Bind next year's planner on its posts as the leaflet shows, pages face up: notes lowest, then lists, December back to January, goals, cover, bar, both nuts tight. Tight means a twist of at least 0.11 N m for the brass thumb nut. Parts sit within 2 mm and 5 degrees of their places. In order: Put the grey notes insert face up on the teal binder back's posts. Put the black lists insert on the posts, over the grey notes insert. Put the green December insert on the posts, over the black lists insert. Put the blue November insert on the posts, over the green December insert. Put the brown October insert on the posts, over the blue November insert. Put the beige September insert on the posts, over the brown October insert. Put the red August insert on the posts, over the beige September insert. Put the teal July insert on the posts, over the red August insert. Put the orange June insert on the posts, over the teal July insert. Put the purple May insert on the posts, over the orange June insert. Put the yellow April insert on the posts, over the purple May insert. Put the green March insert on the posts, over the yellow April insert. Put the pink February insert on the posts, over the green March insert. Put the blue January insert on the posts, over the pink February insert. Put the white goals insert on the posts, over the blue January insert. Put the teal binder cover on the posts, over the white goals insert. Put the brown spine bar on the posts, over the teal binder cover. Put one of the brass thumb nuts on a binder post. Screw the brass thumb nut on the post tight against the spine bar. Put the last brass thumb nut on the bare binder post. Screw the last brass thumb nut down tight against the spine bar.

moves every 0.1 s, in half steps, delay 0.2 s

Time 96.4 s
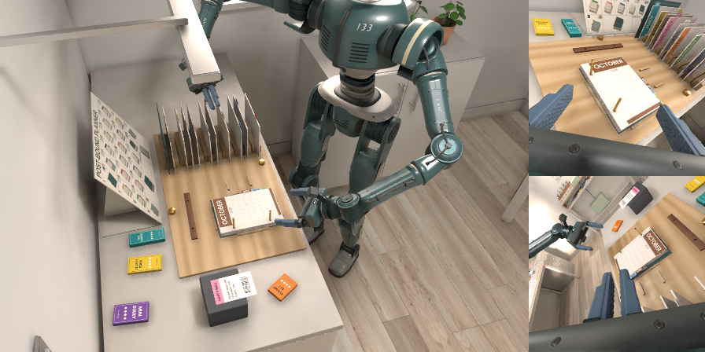C546 R468734555536548420412546488009e474681664 L525765473420546540541492591110e633715481

R429544585506488531500
R429544585508488532500
R429544585508488532500
R429544585506490531500
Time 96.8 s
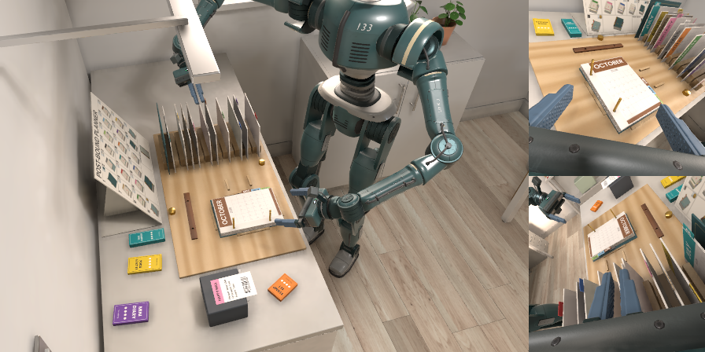C546 R452743573530559425405526482009e478682670 L525765473420546540541492591110e633715481

R430544583504490530500
R435546578501490528500
R445550568496492520500
R466552550488496509500
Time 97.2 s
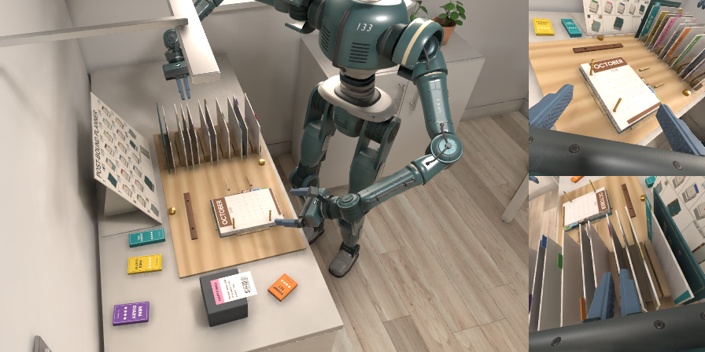C546 R438753590522567429403505475009e479683671 L525765473420546540541492591110e633715481

R484544530486498501500e486510479
R495524513491500500500
hold
R500502500
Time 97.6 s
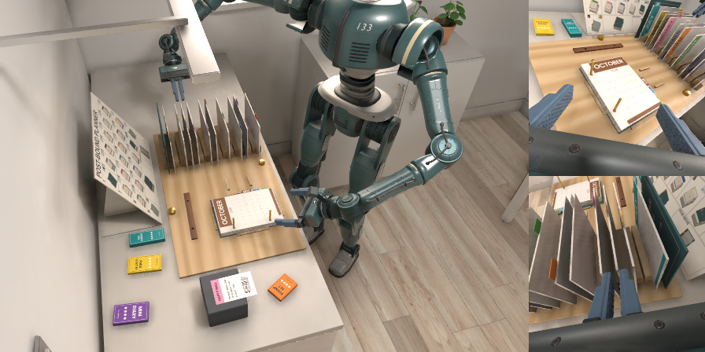C546 R433761597521561424404500473009e477685668 L525765473420546540541492591110e633714481

R500500500500500500500
hold
R501502498
R502506492
R504512484
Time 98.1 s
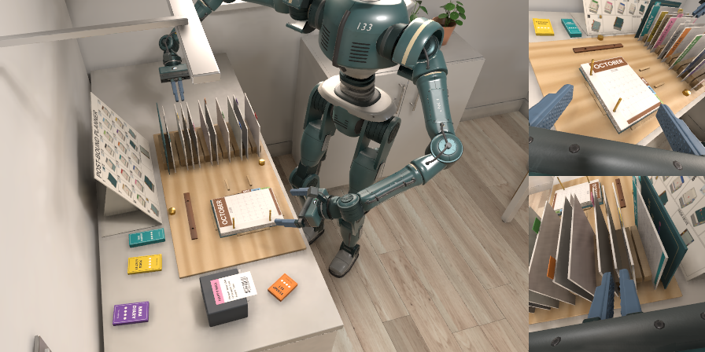C546 R433761597521561424404500473009e477685668 L525765473420546540541492591110e633714481

R507518474
R507524470
R508522473
R505516482
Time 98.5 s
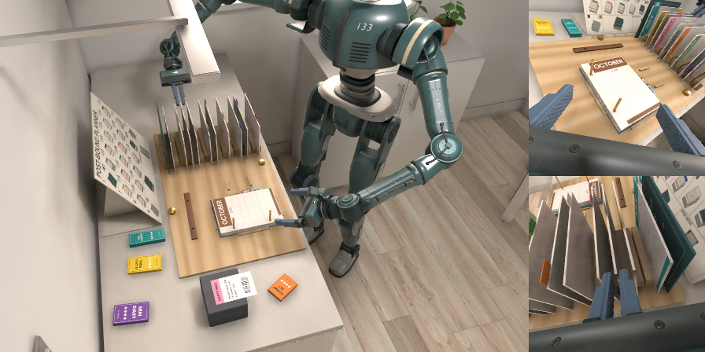C546 R435766592521561424404500473009e475686665 L525765473420546540541492591110e633714481

R503506490
hold
R500500500
R500500500500500500491
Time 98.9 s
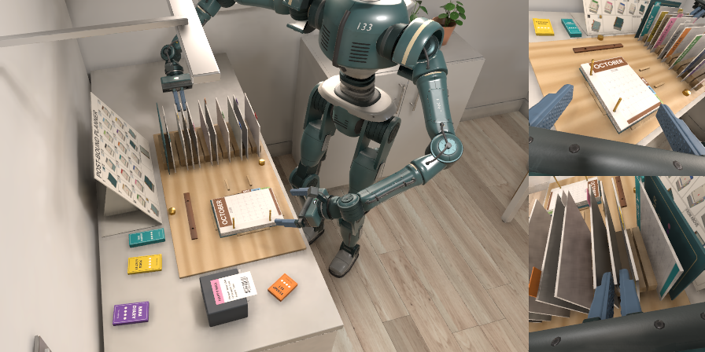C546 R435767590521561424404500473009e474687663 L525765473420546540541492591110e633714481

hold
hold
hold
hold
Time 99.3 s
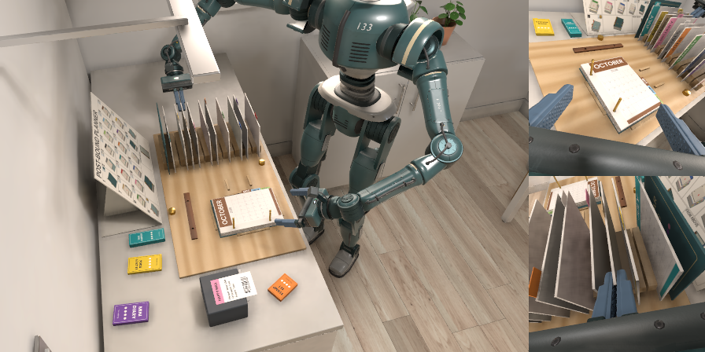C546 R435767590521561424404500473003e474687663 L525765473420546540541492591110e633714481

hold
R499484497496500498500
R501464494494500499500
R503430486488500496500
R506404481482500495500
R506388481479500493500
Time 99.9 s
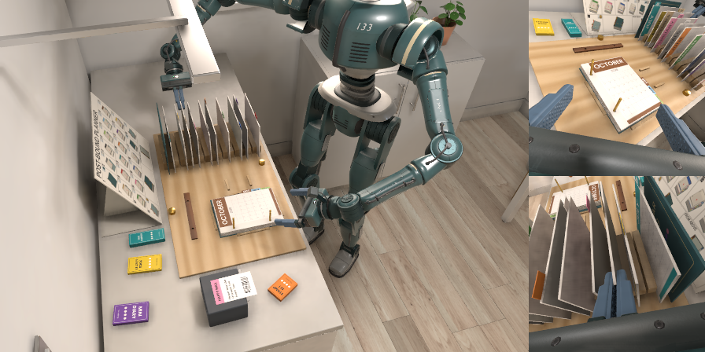C546 R435762589521559422404500473003e476685666 L525765473420546540541492591110e633714481

R506382481478500495500
R505380478478500495500
R506382476479500493500
R507386474479500493500
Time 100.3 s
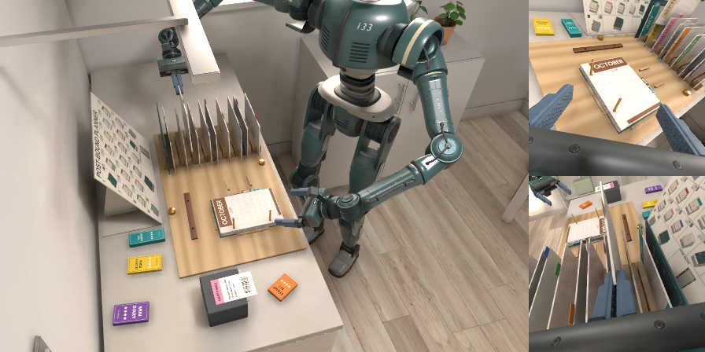C546 R436739585523547415404500473003e480682673 L525765473420546540541492591110e633714481

R509390471480502491500
R512402457480506487500
R518418442483510482500
R524438422486514479500
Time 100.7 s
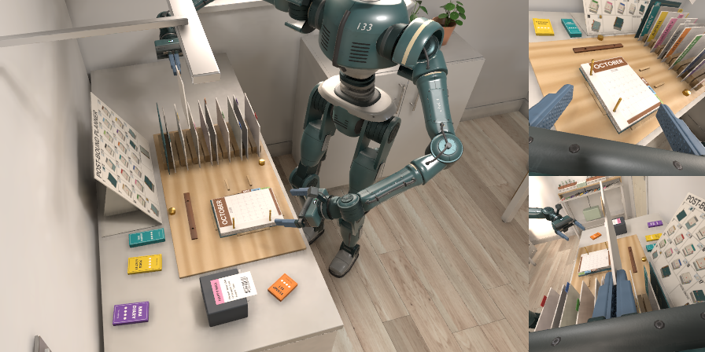C546 R438715579525532409403502475003e482680676 L525765473420546540541492591110e633714481

R528452411489516474500
R532462399491520470500
R532468395492522468500
R533470393492522468500e473494458 Le500502500
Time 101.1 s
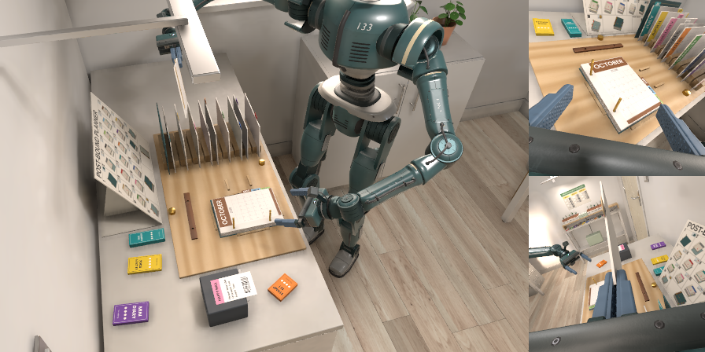C546 R443702563519520404403516484003e480680672 L525765473420546540541492591110e633714481

R533470393492520468500
R532468395491522470500
R532474395492522468500
R533476397492522468500
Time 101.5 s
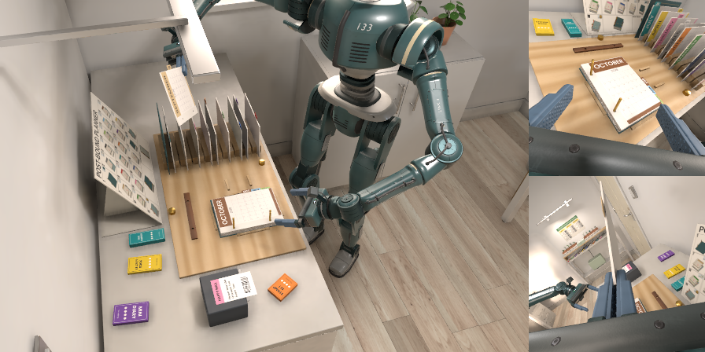C546 R450696540508512401408538497003e473679662 L525765473421546540541492591110e633715481

R534482403492520468500
R537490411493520471500
R537500420492520473500
R539510432492520473500
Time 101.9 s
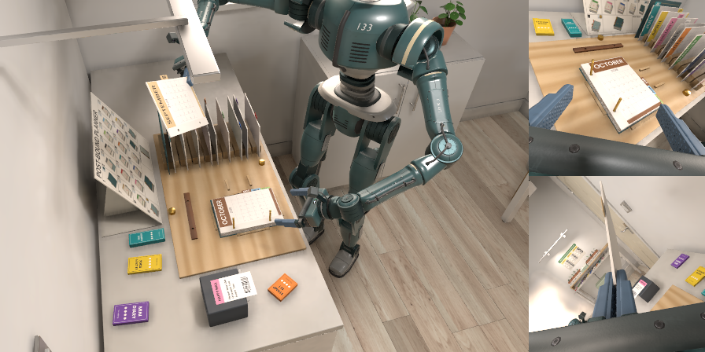C546 R458691519494507400419558508003e467684647 L525765473420546540541492591110e633715481

R540520442492518473500
R545530454491518475500
R547540464491518475500
R547552476492516477500
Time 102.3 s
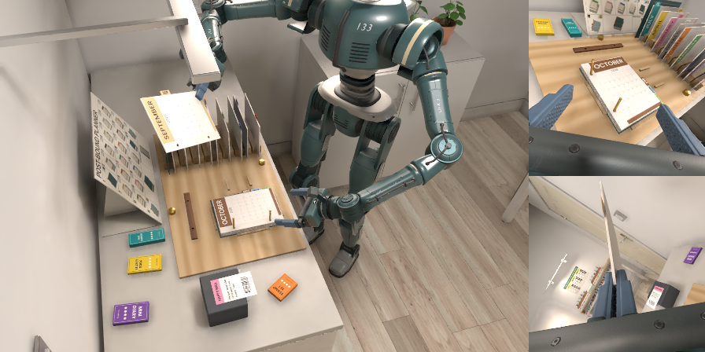C546 R466694505481504402434574516003e468700632 L525765473420546540541492591110e633715481

R551560485491516479500
R555572495491516479500
R556580505491516479500
R557588513492514482500
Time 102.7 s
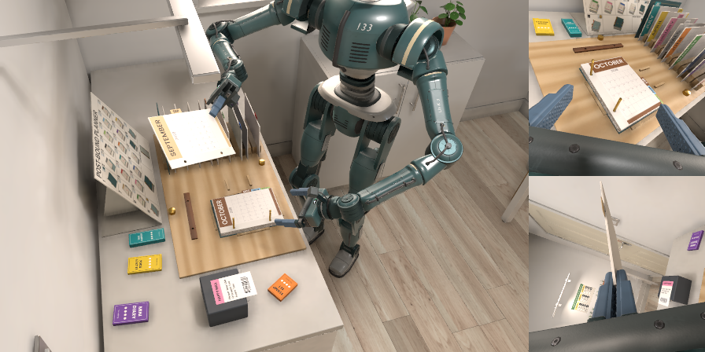C546 R476705501469502405450585518003e475718625 L525765473420546540541492591110e633715481

R558594518492514482500
R558596520492514482500
R559596521493514483500
R559596521493514483500
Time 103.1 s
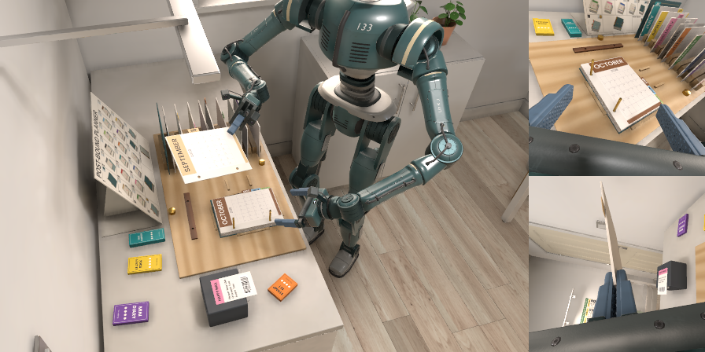C546 R488724504459502409465592518003e490737625 L525765473420546540541492591110e633715481

R559596521493514480500
R559596521493514480500
R559596521492514482500e575536509
R558596520493512483500
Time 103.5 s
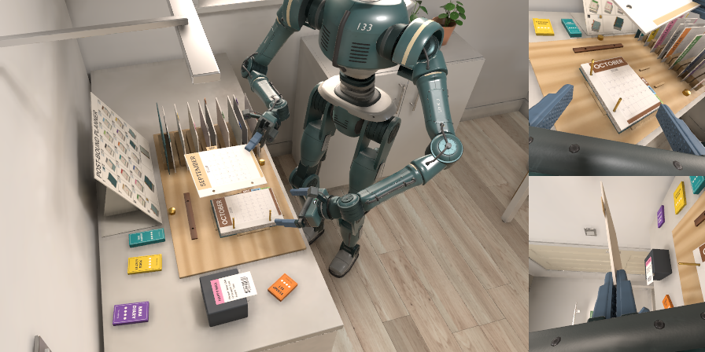C546 R500745508450504413480597516003e509749628 L525765473420546540541492591110e633715481

R554594518493512483500
R543584509494510485500
R529570502496506491500
R512550495
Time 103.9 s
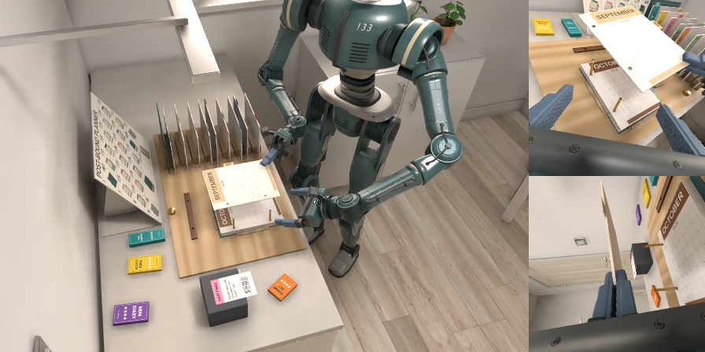C546 R512765512443506418494599512003e522754628 L525765473420546540541492591110e633715481

R504534493
R498516495
R499504497500502500500
R500498500
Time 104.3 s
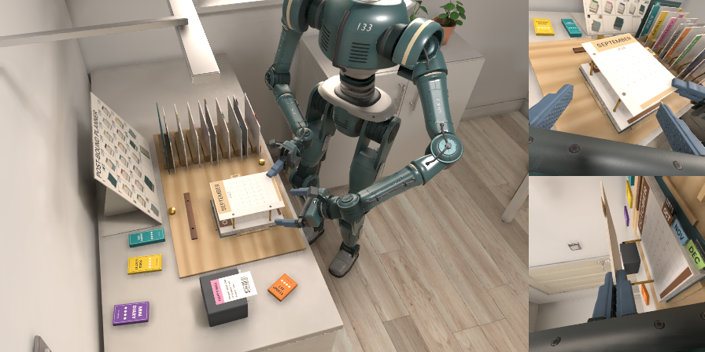C546 R515774511441507419497599511003e525755626 L525765473420546540541492591110e633715481

hold
hold
R500500500
R503502499
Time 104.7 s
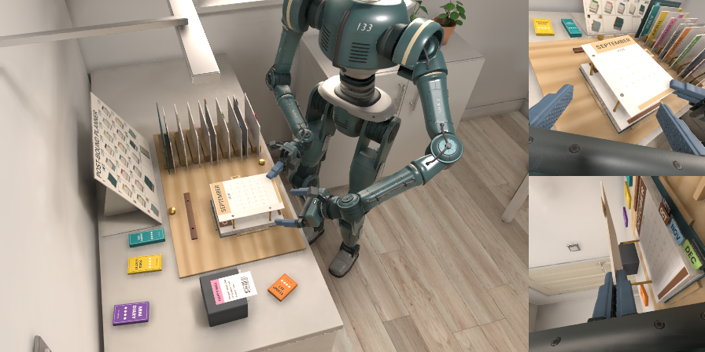C546 R515774511441507420497599511003e525755626 L525765473420546540541492591110e633715481

R503506499
R502510501
R500512500
R500512500
R500510500
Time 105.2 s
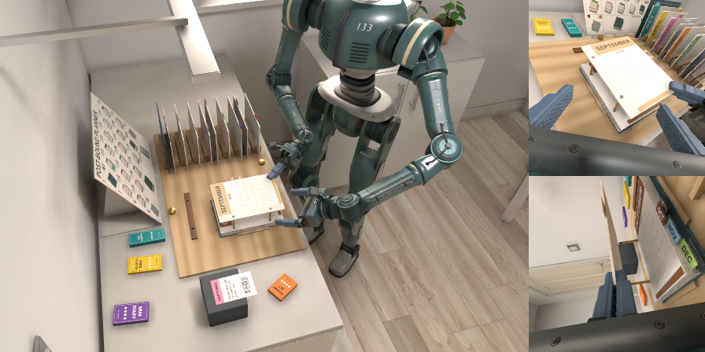C546 R515776511441507420497599511003e526755625 L525765473420546540541492591110e633715481

R500510500
hold
hold
hold
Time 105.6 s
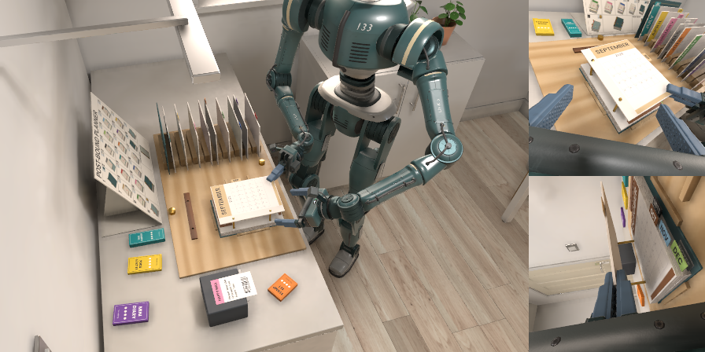C546 R515778511441507420497599511003e526755625 L525765473420546540541492591110e633715481

R500502500504500502500
R501506498508500502500
R501508498510500503500
R501506498510500503500
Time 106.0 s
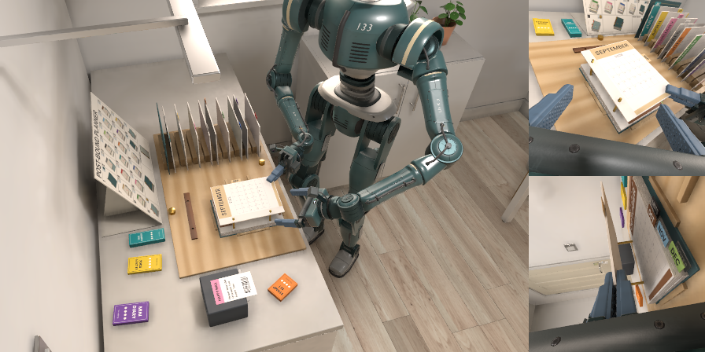C546 R515779511441509420497599514003e526755625 L525765473420546540541492591110e633715481

R501508498510500503500
R501506498510500503540
R501504498507500504540
R499500497502500501540
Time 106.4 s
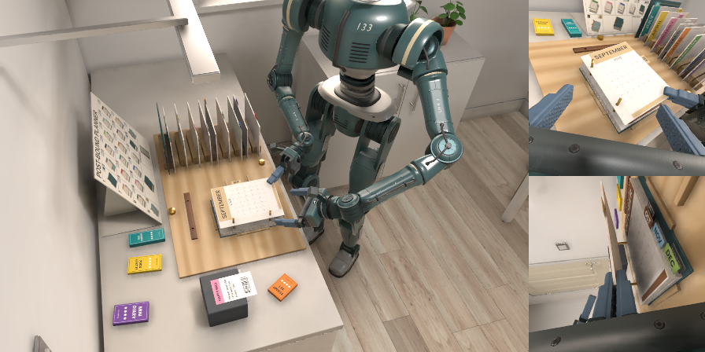C546 R515781510440514421494597522007e527755624 L525765473420546540541492591110e633715481

R500502500500500500540
R500500500500500500540
R500500500500500500537
hold
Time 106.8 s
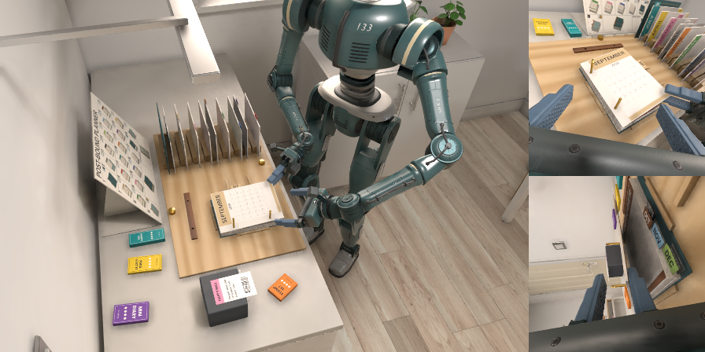C546 R515781510440514421494597522039e527755624 L525765473420546540541492591110e633715481

hold
hold
hold
hold
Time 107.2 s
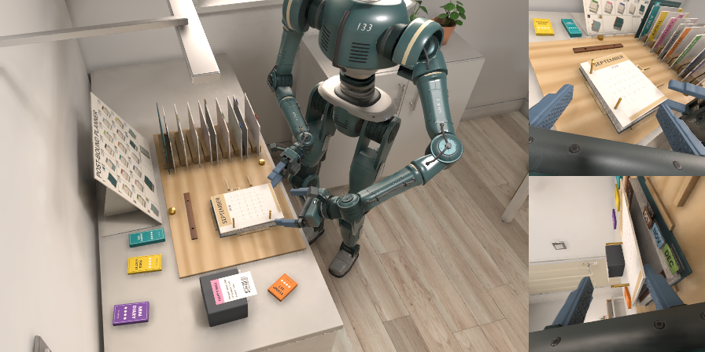C546 R515781510440514421494597522067e527755624 L525765473420546540541492591110e633715481

hold
Re488498496
Re475494491
Re468492487
R503498506e474492493
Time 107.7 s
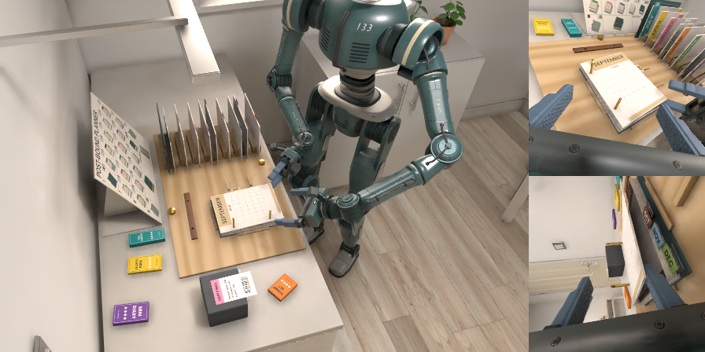C546 R515781510440514421494597522067e525755623 L525765473420546540541492591110e633715481

R515496522e489498512
R531494539e503502531
R541490554e511504542
R539484550499498502500e511502542
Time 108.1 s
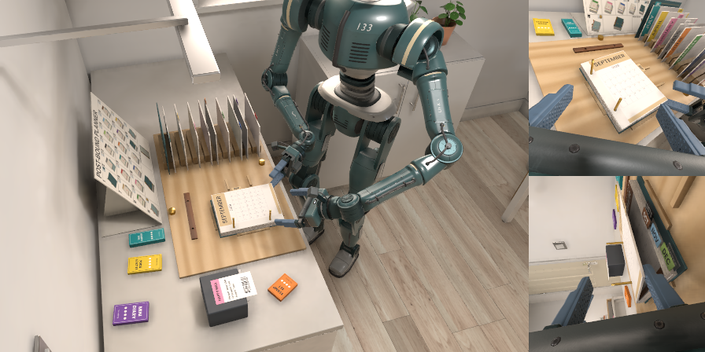C546 R518780514440515421494597522067e522754625 L525765473420546540541492591110e633715481

R522476523497494501500e506500531
R503460495496488503500
R495432475494480503500
R493410467489472503460
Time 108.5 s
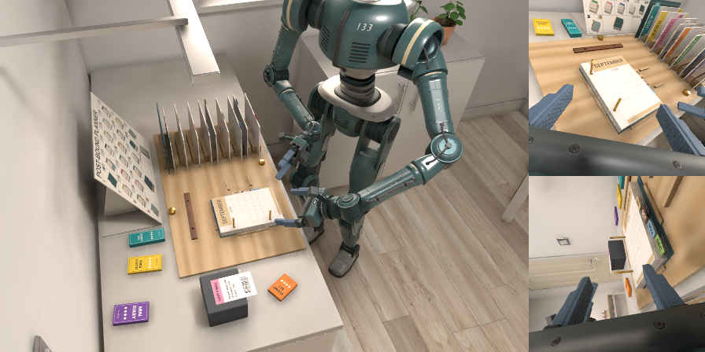C546 R523775520444513418493598521067e522754632 L525765473420546540541492591110e633715481

R492396464486466504460
R492394464488464505460
R493392462488464505460e423464486
R495390463488466505463e420458480
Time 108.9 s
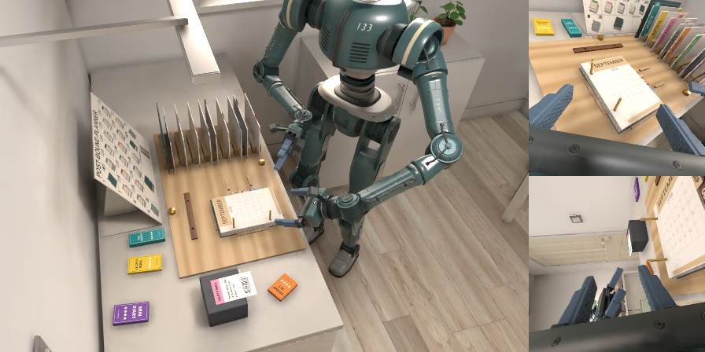C546 R522754513464505407486598510047e509749632 L525765473420546540541492591110e633715481

R494392465488466505500
R493392467488464505500
R492394468488464505500
R493400476490466506500
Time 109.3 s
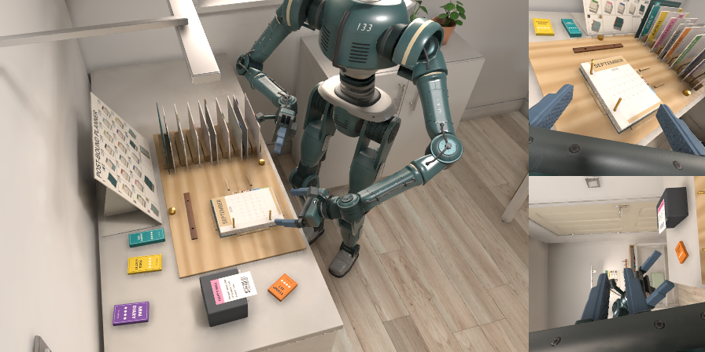C546 R521731505488496401482598498011e493740627 L525765473420546540541492591110e633715481

R493412483492468507500
R492422493493470508500
R492436502496470512500
R491450513499472515500
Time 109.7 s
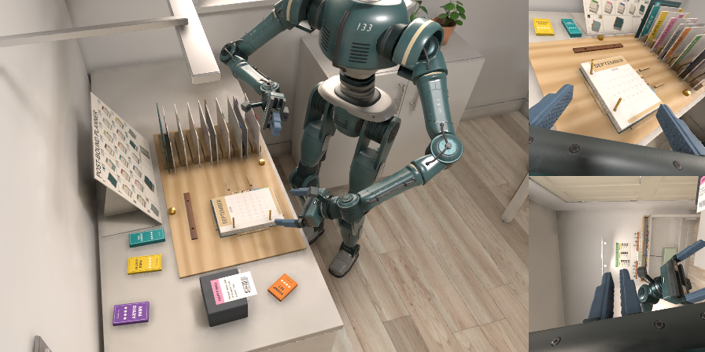C546 R519712502512489401478597487010e480726624 L525765473420546540541492591110e633715481

R488462526499476518500
R488474535501478519500
R487488545502480522500
R487502554503482524500
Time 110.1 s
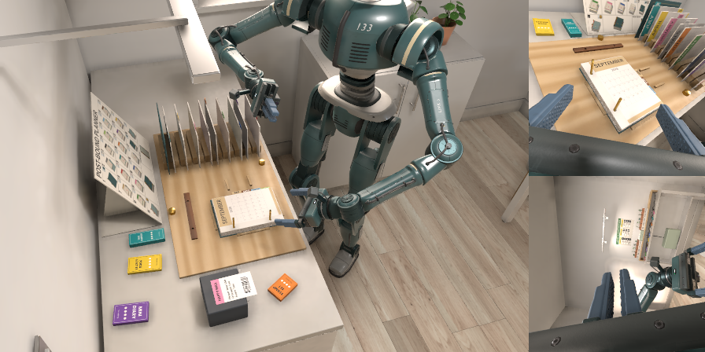C546 R517704506531492405470593482010e472712629 L525765473420546540541492591110e633715481

R485516565505484528500
R485526574506486531500
R482538584509488534500
R483550591511490535500
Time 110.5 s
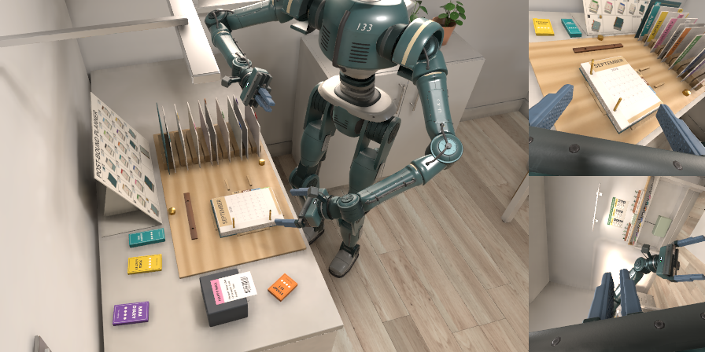C546 R514706520543502410454586480010e470703642 L525765473420546540541492591110e633715481

R483554595511490535500
R482556597511490535500
R479556598510490537500
R479556598510490537500
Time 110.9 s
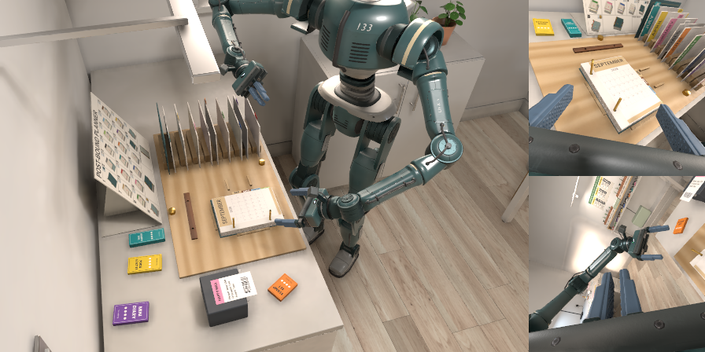C546 R510717539546520413435574482010e474693661 L525765473420546540541492591110e633715481

R480556596510490537500
R479556598510492537500
R479556598511492535500
R479556598511490535500
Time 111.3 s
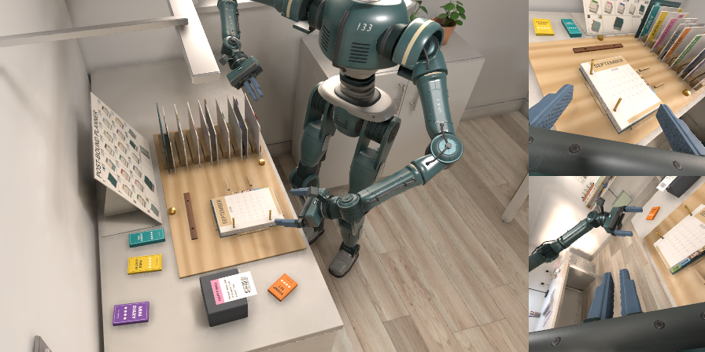C546 R506729560543538418418555482010e482681676 L525765473420546540541492591110e633715481

R477554597511490535500
R476554599511490535500
R476554599511490535500
R476554599510490537500
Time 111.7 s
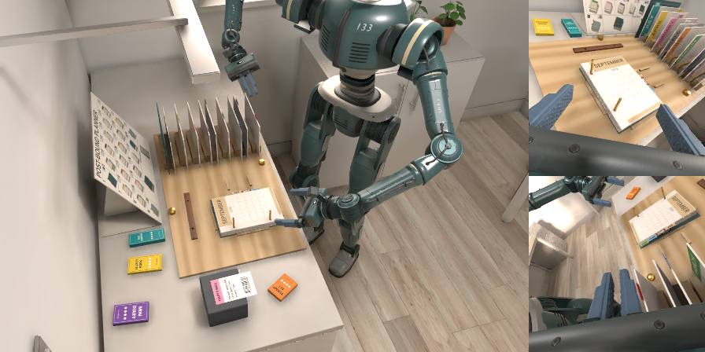C546 R501740581536554424408533480010e491669684 L525765473420546540541492591110e633715481

R476554599510492537500
R475554596509492534500
R477554590503492529500
R479552577496494520500
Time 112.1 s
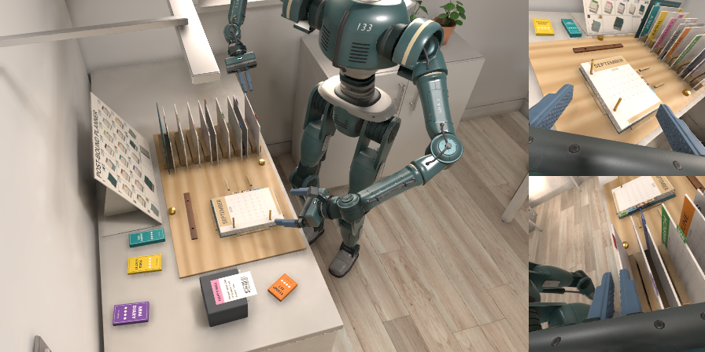C546 R496751601525567430404510476010e501661690 L525765473420546540541492591110e633715481

R484546559487498507500
R491534538485500499500
R496518516489500499500
hold
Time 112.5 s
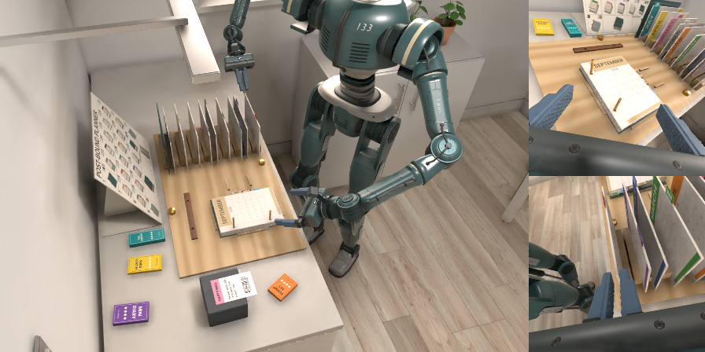C546 R492761614521563425404501474010e506667694 L525765473420546540541492591110e633715481

hold
hold
R501504494
R503510486
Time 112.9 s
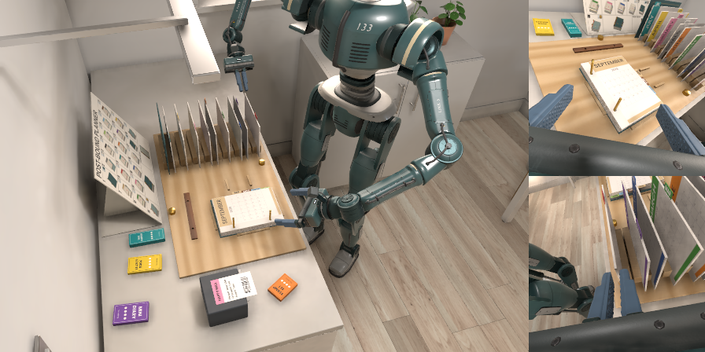C546 R492762614521562424404500473010e507668695 L525765473420546540541492591110e633715481

R506518476
R509524471
R508524473
R507518479
